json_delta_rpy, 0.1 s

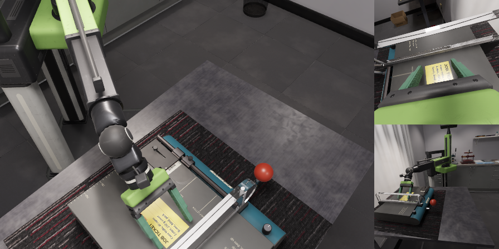R 409 -837 112, 45 -51 -73, -75 -67 0, 86. Camera 439 -1163 909, 2 63 -77, 100 -4 -1

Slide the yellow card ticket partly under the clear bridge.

{"arm": {"position": {"x": -1.8, "y": 2.5, "z": 1.9}, "rotation": {"roll": -0.4, "pitch": -0.3, "yaw": 0.0}}}
